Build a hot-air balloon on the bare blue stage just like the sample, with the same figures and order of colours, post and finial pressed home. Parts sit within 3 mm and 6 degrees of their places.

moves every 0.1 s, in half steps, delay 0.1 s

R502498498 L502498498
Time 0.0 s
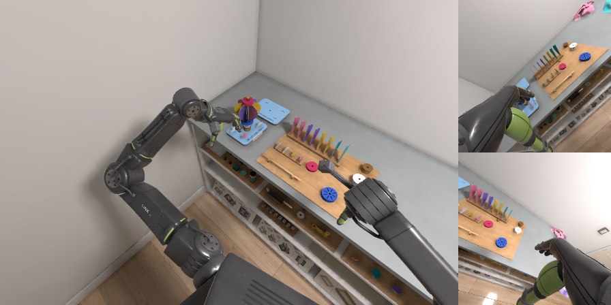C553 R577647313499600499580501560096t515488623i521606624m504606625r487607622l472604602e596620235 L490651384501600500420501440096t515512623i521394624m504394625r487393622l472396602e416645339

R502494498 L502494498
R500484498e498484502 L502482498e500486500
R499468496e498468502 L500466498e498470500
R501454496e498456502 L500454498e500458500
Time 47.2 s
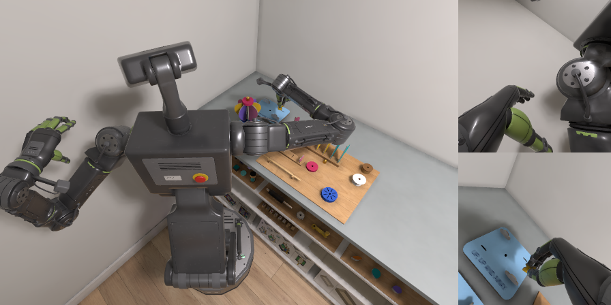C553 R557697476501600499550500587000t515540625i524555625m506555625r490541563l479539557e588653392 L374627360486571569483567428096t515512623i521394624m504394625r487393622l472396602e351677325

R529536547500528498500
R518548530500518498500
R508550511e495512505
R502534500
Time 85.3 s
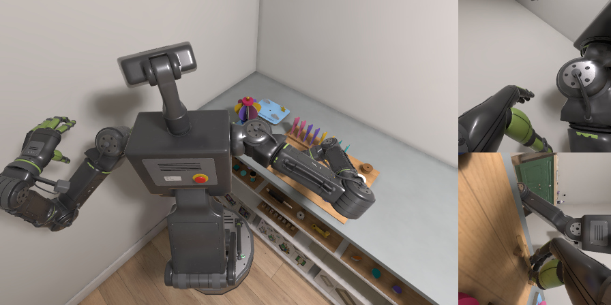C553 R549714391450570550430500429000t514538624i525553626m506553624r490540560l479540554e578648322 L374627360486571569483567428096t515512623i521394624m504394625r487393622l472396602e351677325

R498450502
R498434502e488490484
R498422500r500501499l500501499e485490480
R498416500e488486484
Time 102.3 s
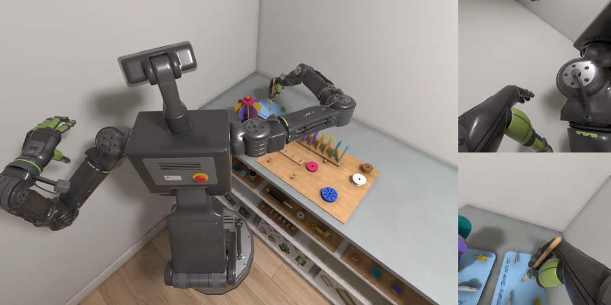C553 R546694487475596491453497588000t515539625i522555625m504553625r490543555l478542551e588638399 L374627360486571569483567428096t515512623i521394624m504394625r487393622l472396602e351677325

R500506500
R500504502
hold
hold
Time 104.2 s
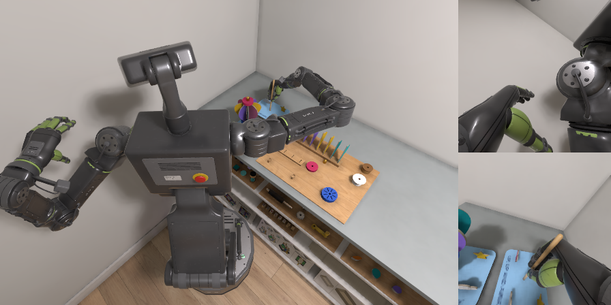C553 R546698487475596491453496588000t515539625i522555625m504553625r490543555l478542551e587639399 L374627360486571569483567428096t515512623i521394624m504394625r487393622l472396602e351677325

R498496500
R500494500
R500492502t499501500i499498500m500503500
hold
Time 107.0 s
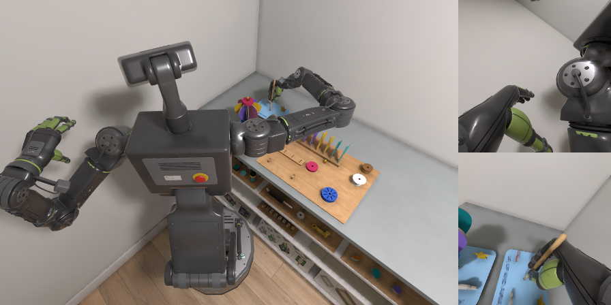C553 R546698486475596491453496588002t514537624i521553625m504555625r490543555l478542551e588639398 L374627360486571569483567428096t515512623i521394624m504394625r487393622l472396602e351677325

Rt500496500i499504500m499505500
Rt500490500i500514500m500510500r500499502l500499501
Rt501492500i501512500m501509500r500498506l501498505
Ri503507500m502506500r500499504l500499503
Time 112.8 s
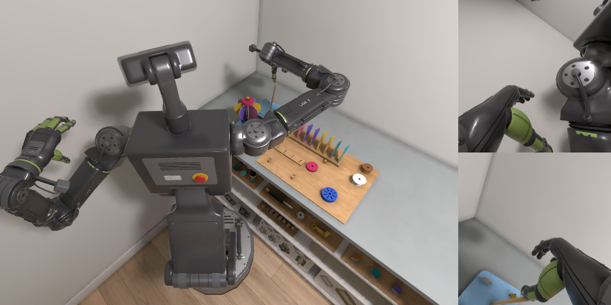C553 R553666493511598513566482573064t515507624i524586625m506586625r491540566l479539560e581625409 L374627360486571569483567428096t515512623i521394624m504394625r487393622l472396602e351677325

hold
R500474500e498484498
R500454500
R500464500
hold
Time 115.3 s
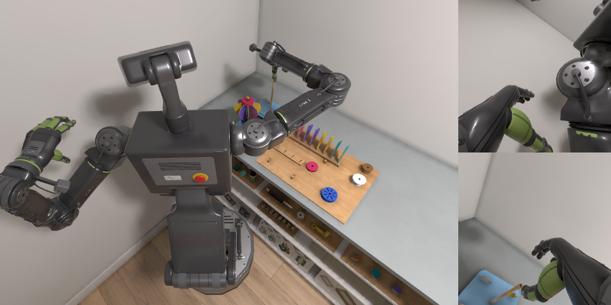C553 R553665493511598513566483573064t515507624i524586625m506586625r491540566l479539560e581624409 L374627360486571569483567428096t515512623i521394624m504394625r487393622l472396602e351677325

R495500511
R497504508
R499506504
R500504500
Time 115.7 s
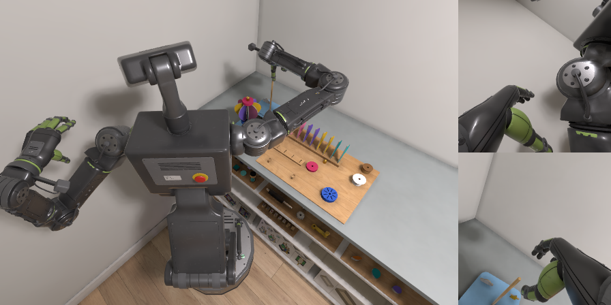C553 R553666494511598513566482573064t515507624i524586625m506586625r491540566l479539560e580624410 L374627360486571569483567428096t515512623i521394624m504394625r487393622l472396602e351677325

hold
hold
hold
hold
R500476502
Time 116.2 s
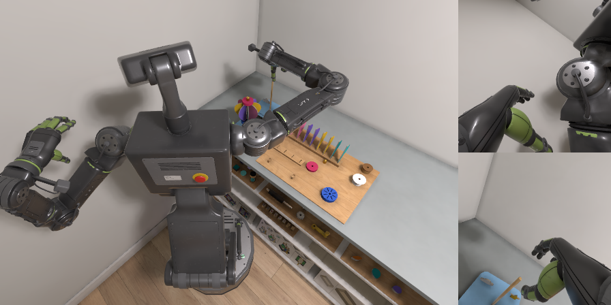C553 R553666494511598513566482573064t515507624i524586625m506586625r491540566l479539560e580625410 L374627360486571569483567428096t515512623i521394624m504394625r487393622l472396602e351677325

R500454500
R500464500
R500486500
hold
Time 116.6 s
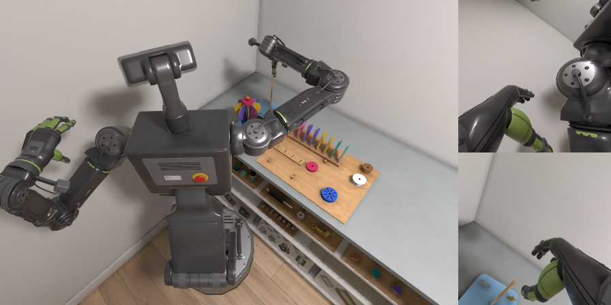C553 R553660494511598513566482573064t515507624i524586625m506586625r491540566l479539560e580623410 L373627360486571569483567428096t515512623i521394624m504394625r487393622l472396602e351677325

hold
hold
R498506514e493494509
R498512527e488492516
R500514526e488500518
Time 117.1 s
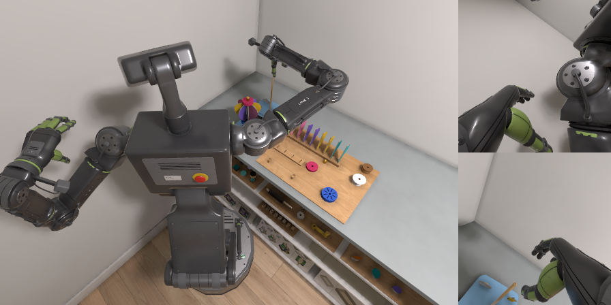C553 R553661496511598513566482573064t515507624i524586625m506586625r491540566l479539560e579622411 L374627360486571569483567428096t515512623i521394624m504394625r487393622l472396602e351677325

R500516518
R499514510
R501510504
R500506500
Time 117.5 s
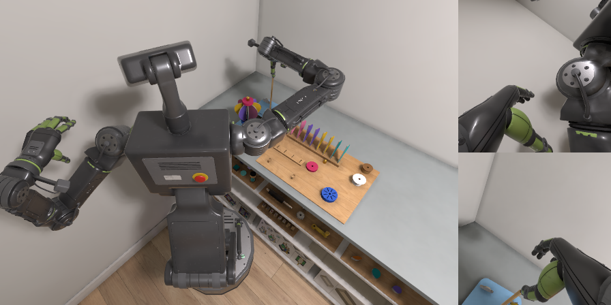C553 R552664499511598513566483573064t515507624i524586625m506586625r491540566l479539560e578623413 L374627360486571569483567428096t515512623i521394624m504394625r487393622l472396602e351677325

R500504500
R500504500
R500506500
hold
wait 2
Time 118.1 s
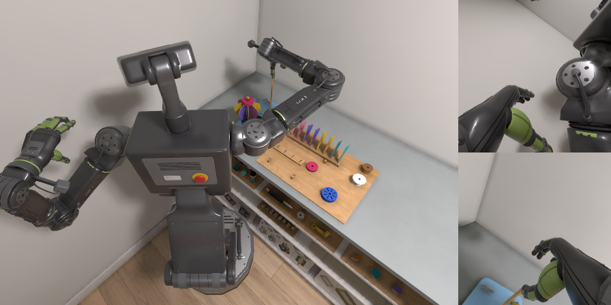C553 R552665499511598513566483573063t515508624i524586625m506586625r491540566l479539560e578623414 L373627360486571569483567428096t515512623i521394624m504394625r487393622l472396602e351677325

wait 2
R502504502t500498501
R502502502
R502502498
R501502494
R501502492
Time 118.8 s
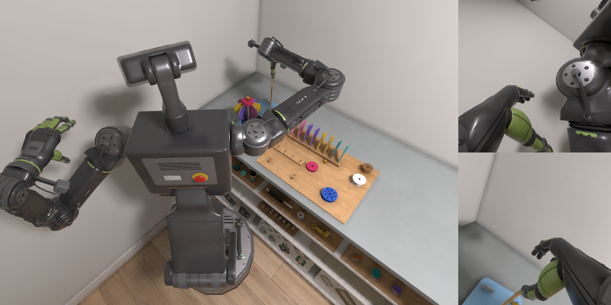C553 R552664499511598513566483573064t515507625i524586625m506586625r491540566l479539560e578623413 L373627360486571569483567428096t515512623i521394624m504394625r487393622l472396602e351677325

R501502494
R499500492t500501499
R499498492
hold
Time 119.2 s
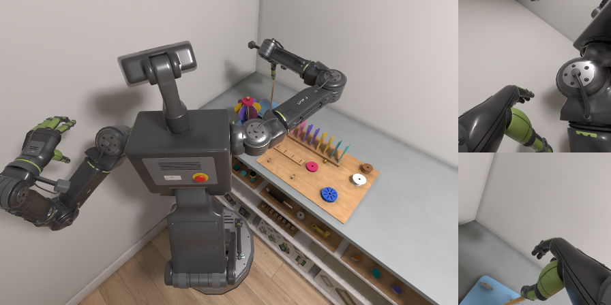C553 R553665497511598513566482573065t515507625i524586625m506586625r491540566l479539560e579624412 L374627360486571569483567428096t515512623i521394624m504394625r487393622l472396602e351677325

hold
R500500500
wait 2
R504482499t500504500i500498500m500498500
R514468496t501514499i500493500m500494499r500500498l500500498
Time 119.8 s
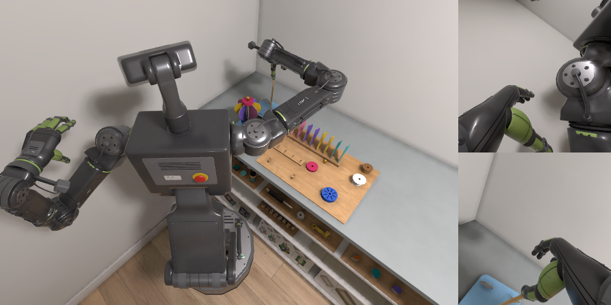C553 R553665496511598513566482573064t515507624i524586625m506586625r491540566l479539560e579624412 L374627360486571569483567428096t515512623i521394624m504394625r487393622l472396602e351677325

R541482478501500504500t500506500i500497500m500498500r499500500l501500500
R569510460503500508500t501514499i499492500m500492499r499500498l500500499
R586524448503498510500t500495500i500501500m500500501r500500501l500500501
R589526445503498508500
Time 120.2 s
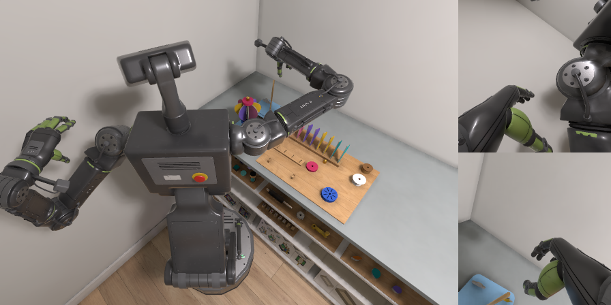C553 R561662492509599514567484573048t515518624i523581625m506581625r490540565l479539559e584625404 L373627360486571569483567428096t515512623i521394624m504394625r487393622l472396602e351677325

R589526443503500508500t499491501
R587528444503500508500
R583526442503498510500
R580526439503498510500
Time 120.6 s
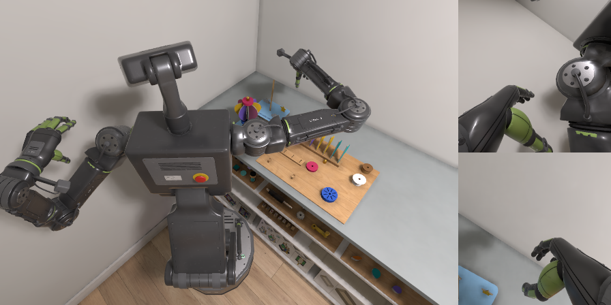C553 R580668480503599517567486573056t515511624i524582625m506582626r490540566l479539559e592633383 L374627360486571569483567428096t515512623i521394624m504394625r487393622l472396602e351677325

R578528435503500508500
R575528431503500508500e496534410
R569528426503500508500e490538415
R566528422503500510500
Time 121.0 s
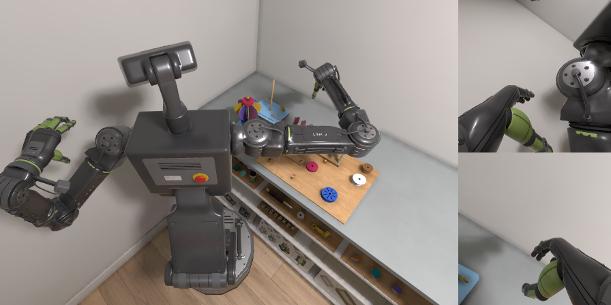C553 R597674466496598519567489573056t515511625i524582625m506582626r490540566l479539559e593639363 L374627360486571569483567428096t515512623i521394624m504394625r487393622l472396602e351677325

R564528423503500510500
R564530423501500508500
R564528423503500508500e475530433
R562528421503498508500
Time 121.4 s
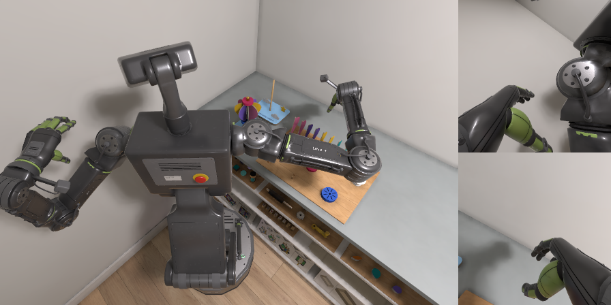C553 R612680449489597521568492573056t515511625i524582625m506582626r490540566l479539559e590646346 L374627360486571569483567428096t515512623i521394624m504394625r487393622l472396602e351677325

R557528417503498508500
R555526414503500508500
R548526411503500508500e472526455
R542528409501500508500e470530460
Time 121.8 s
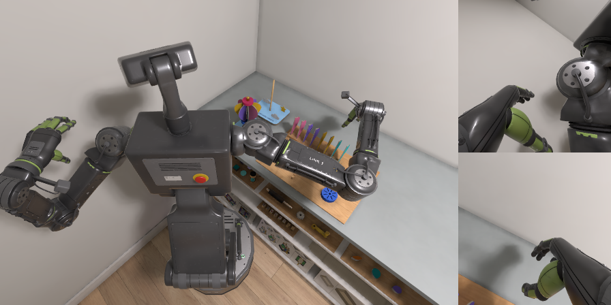C553 R625687430483596524568494573056t515511625i524582625m506582626r490540566l479539559e584651333 L374627360486571569483567428096t515512623i521394624m504394625r487393622l472396602e351677325

R538528408501500508500e471528464
R538526406503498510500e474522469
R535526404503498510500e474524475
R533528405503500508500
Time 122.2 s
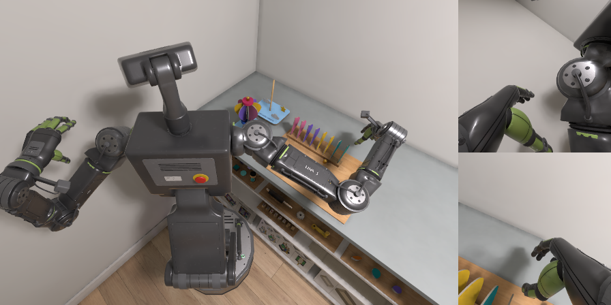C553 R634692410476594526568497573056t515511625i524582625m506582626r490540566l479539559e578657326 L374627360486571569483567428096t515512623i521394624m504394625r487393622l472396602e351677325

R529534413503500506500
R524542426501500506500
R516550455
R506552483
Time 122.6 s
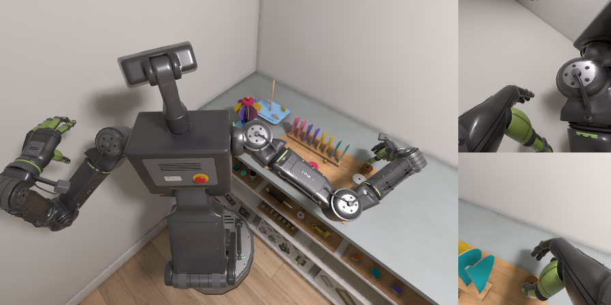C553 R641700391471592528568499574056t515511625i524582625m506582626r490540566l479539559e574661323 L374627360486571569483567428096t515512623i521394624m504394625r487393622l472396602e351677326

R500532498500500500500
hold
hold
hold
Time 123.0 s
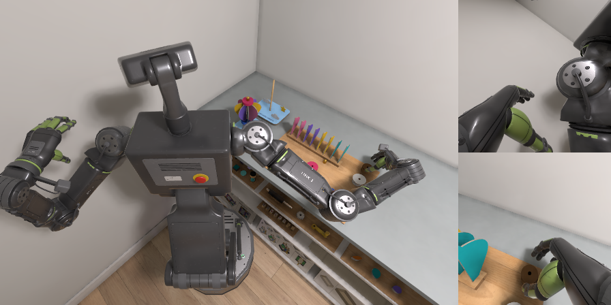C553 R642707388470591528568500574056t515511625i524582625m506582626r490540566l479539559e574664324 L374627360486571569483567428096t515512623i521394624m504394625r487393622l472396602e351677326

hold
hold
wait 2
R496496503
R497494505
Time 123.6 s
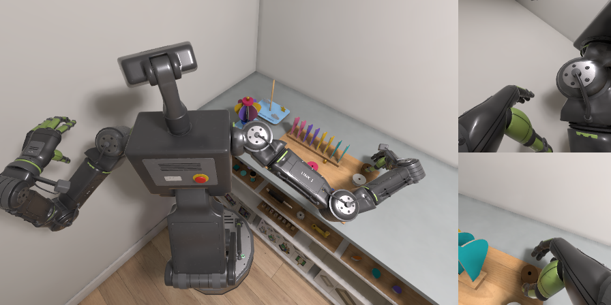C553 R642707388470591528568500574056t515511625i524582625m506582626r490540566l479539559e574664324 L374627360486571569483567428096t515512623i521394624m504394625r487393622l472396602e351677326

hold
hold
hold
R496514501
R494530499
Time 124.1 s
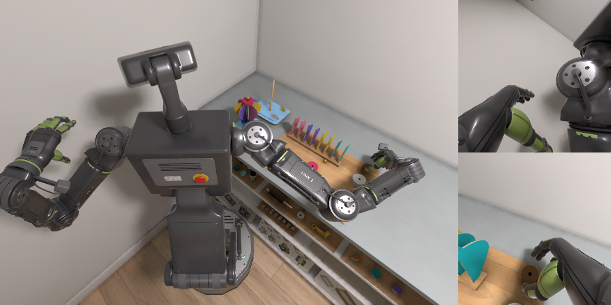C553 R641707389470591528568500574056t515511625i524582625m506582626r490540566l479539559e574664324 L374627360486571569483567428096t515512623i521394624m504394625r487393622l472396602e351677325

R494536499
R496534501
R498520502
R498506502
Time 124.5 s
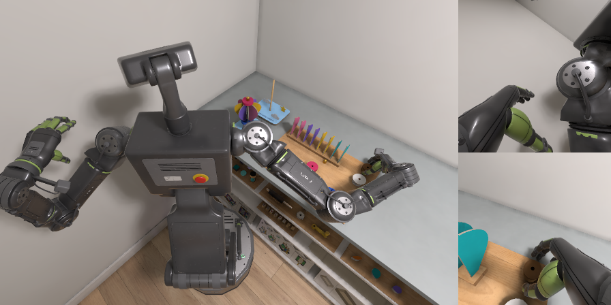C553 R641714388470591528568500574056t515511625i524582625m506582626r490540566l479539559e573667324 L374627360486571569483567428096t515512623i521394624m504394625r487393622l472396602e351677325

hold
hold
R498502500
R500506500
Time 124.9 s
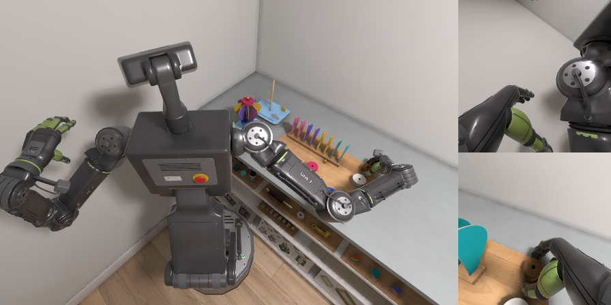C553 R641715388470591528568500574056t515511625i524582625m506582626r490540566l479539559e573668324 L374627360486571569483567428096t515512623i521394624m504394625r487393622l472396602e351677325

R500508500
R500512500m500501500
hold
hold
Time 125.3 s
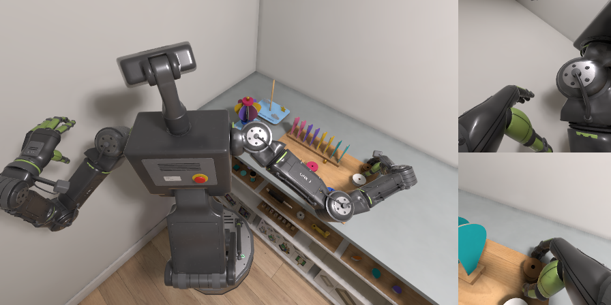C553 R641716388471591529568498574056t515511625i524582625m507581624r490540566l479539559e573669325 L373627360486571569483567428096t515512623i521394624m504394625r487393622l472396602e351677325

Rm499502501
hold
R498508498m498503501
R498500498t500501499
R498494498m498503502
R500494500
Rt500500501
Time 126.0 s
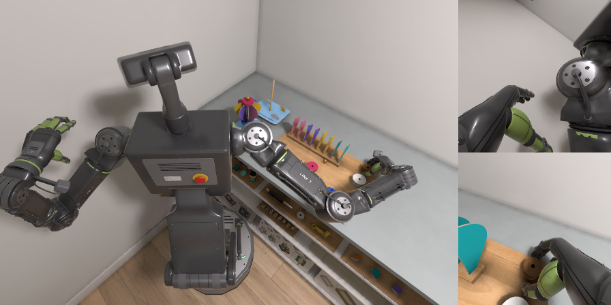C553 R641716388470591528568499574056t515512624i524582625m505584626r490540566l479539559e573668325 L374627360486571569483567428096t515512623i521394624m504394625r487393622l472396602e351677325

Rm501498499
hold
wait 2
Rt500504499i500495500m500495500
hold
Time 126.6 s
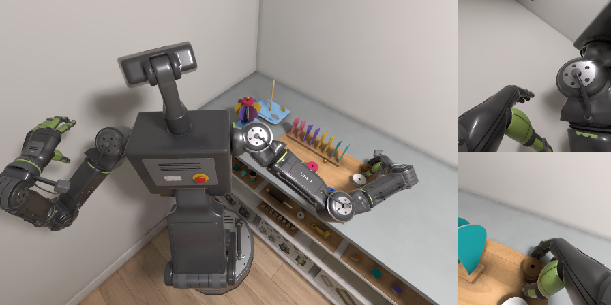C553 R641715388470591528568500574056t515512625i524582625m506582625r490540566l479539559e573668325 L374627360486571569483567428096t515512623i521394624m504394625r487393622l472396602e351677325

Rt500504500i500495500m500495500
Rt500504500i500495500m500495500
Rt500504500i500495500m500495500
Rt500504500i500495500m500495500
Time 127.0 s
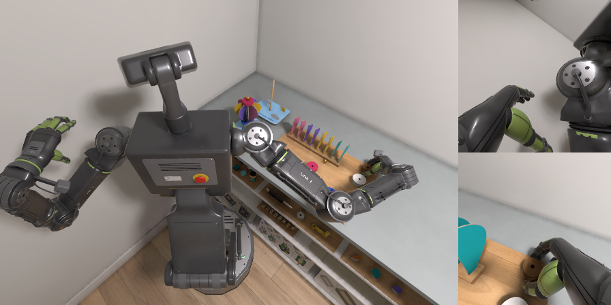C553 R641715388470591528568500574045t515517624i524576625m506576625r490540566l479539559e573668325 L374627360486571569483567428096t515512623i521394624m504394625r487393622l472396602e351677325

Rt500504500i500495500m500495500
Rt500504500i500496500m500495500
Rt500504500i500495500m500495500
Rt500499500i500501500m500495500
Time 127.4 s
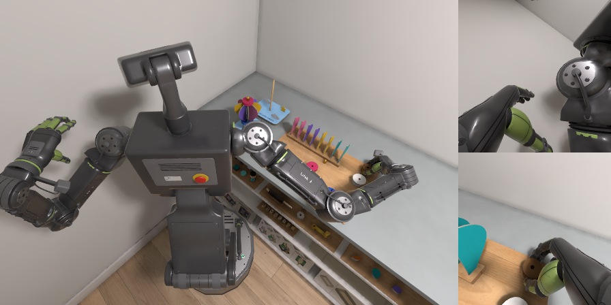C553 R641715388470591528568500574034t515521624i524570625m506570625r490540566l479539559e573668325 L374627360486571569483567428096t515512623i521394624m504394625r487393622l472396602e351677325

Rt500503500i500499500m500499500
Rt500508499i499497500m500498499r500500498l500500499
Rt501514497i499495499m500497498r500500497l501500497
Rm500496498
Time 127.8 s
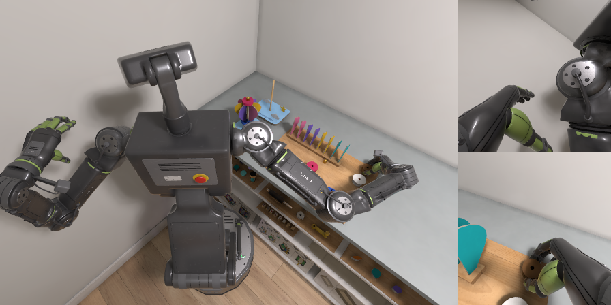C553 R641715388470591528568500574033t515521625i524569626m506568626r490540565l478539559e573668325 L374627360486571569483567428096t515512623i521394624m504394625r487393622l472396602e351677325

Rt501513497i500493498m500493498r500500497l501501497
Rt500511498r500500497
Rr500500497l500500498
Rr500500497l500500498
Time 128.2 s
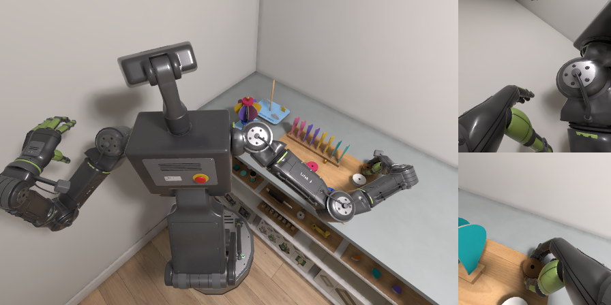C553 R641715388470591528568500574031t515523624i524569625m506568625r490540561l479540555e573668325 L374627360486571569483567428096t515512623i521394624m504394625r487393622l472396602e351677325

hold
Rt501513498r500501497l500501498
R498494502
R498472502
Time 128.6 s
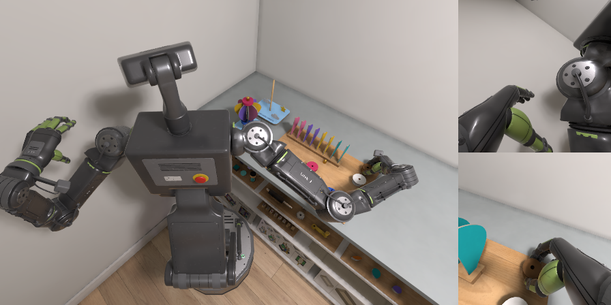C553 R641715388470591528568500574031t515522624i524568625m506568625r491540558l479540553e573668325 L374627360486571569483567428096t515512623i521394624m504394625r487393622l472396602e351677325

R497446505r499501499l500501498
R484426514
R472416528
R461412542r500502499
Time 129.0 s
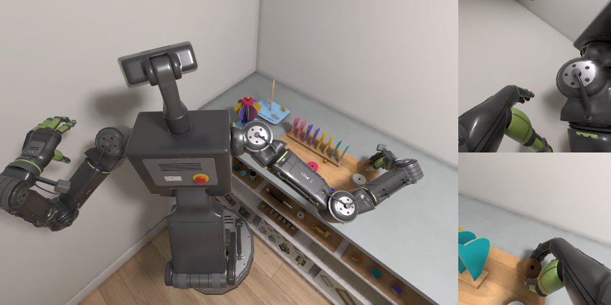C553 R640706389470591528568500574031t515523625i524568625m506568625r490542557l478542551e573664322 L374627360486571569483567428096t515512623i521394624m504394625r487393622l472396602e351677326

R454410549
R452410551e505468491
R453410553e508474499
R451412555
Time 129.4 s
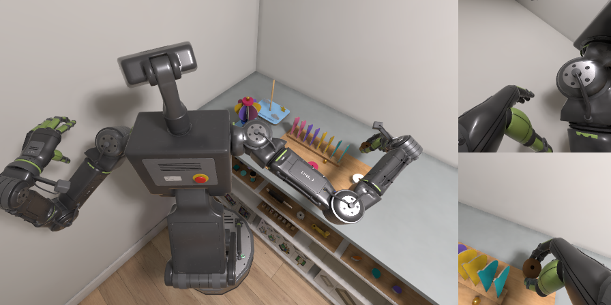C553 R631687398471591528568500573031t515523625i524568625m506568625r490543556l478542550e573656319 L374627360486571569483567428096t515512623i521394624m504394625r487393622l472396602e351677325

R449414555
R444422560
R440430565
R435446571
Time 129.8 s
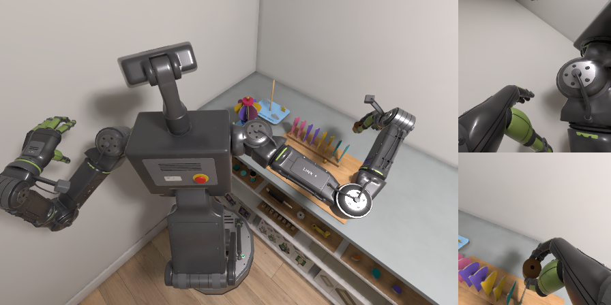C553 R620669410471591528568500573031t515523625i524568625m506568625r490543556l478542550e577649321 L374627360486571569483567428096t515512623i521394624m504394625r487393622l472396602e351677325

R430464578t502513497e525484533
R425482583500498502500
R425492585
R423498583
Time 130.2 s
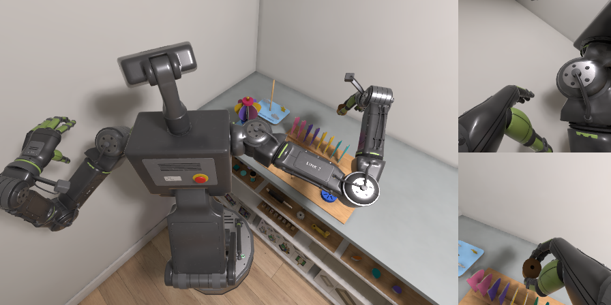C553 R605661426470591528568500574031t516523625i524568625m506568625r490543556l478542550e582645327 L374627360486571569483567428096t515512623i521394624m504394625r487393622l472396602e351677325

R423498583
R425498585
R425498585e530488575
R423498585
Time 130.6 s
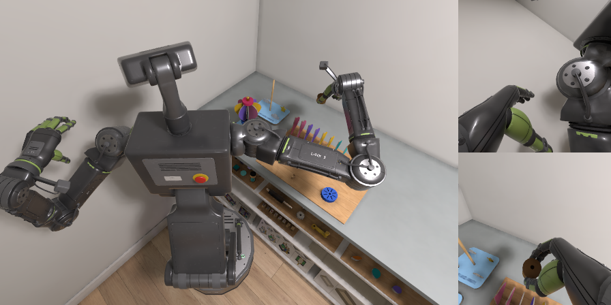C553 R589661444470591527567500574031t516523625i524568625m506568625r490543556l478542550e588640339 L374627360486571569483567428096t515512623i521394624m504394625r487393622l472396602e351677325

R423498583
R425496583
R425498583
R426502581
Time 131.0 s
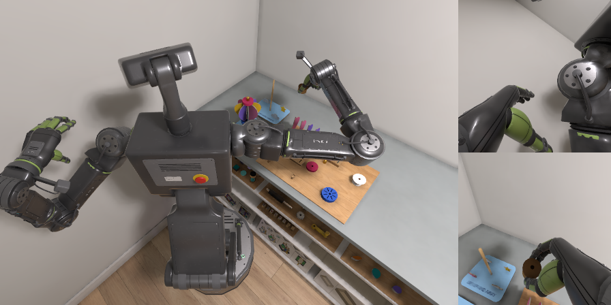C553 R572661461470591527567500574031t516523625i524568625m506568625r490543556l478542550e593637359 L374627360486571569483567428096t515512623i521394624m504394625r487393622l472396602e351677325

R431506574
R442508560e492490578
R452508545e490490560
R473506526e494496533
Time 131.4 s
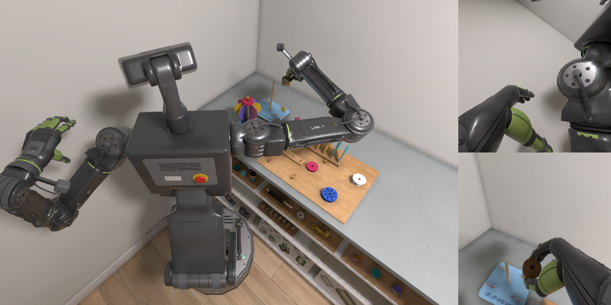C553 R558662477470591527567500574031t516523625i524568625m506568625r490543556l478542550e593636380 L374627360486571569483567428096t515512623i521394624m504394625r487393622l472396602e351677325

Re497500510
hold
R500498500
hold
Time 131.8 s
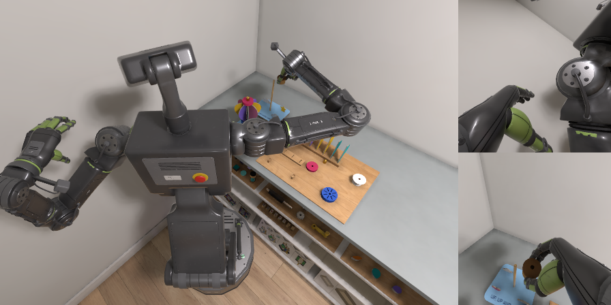C553 R554663480470591528568500574031t516523625i524568625m506568625r490543556l478542550e592635384 L374627360486571569483567428096t515512623i521394624m504394625r487393622l472396602e351677325

hold
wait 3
R500500500
hold
R500500502
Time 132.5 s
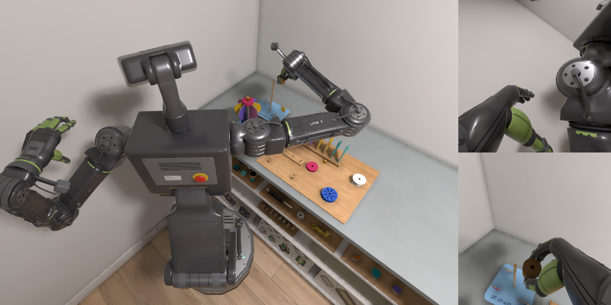C553 R554663480470591528567500574031t516523625i524568625m506568625r490543556l478542550e592635384 L374627360486571569483567428096t515512623i521394624m504394625r487393622l472396602e351677325

hold
hold
R486502516
R474502530498500498500
R469502537
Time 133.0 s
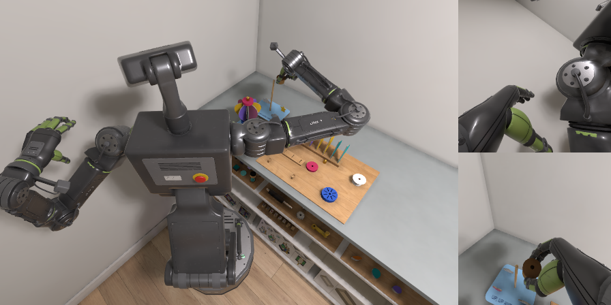C553 R553664481470591528567500574031t516523625i524568625m506568625r490543556l478542550e592635385 L374627360486571569483567428096t515512623i521394624m504394625r487393622l472396602e351677325

R471502536498500498500
R479504525
R488506514
R495508505
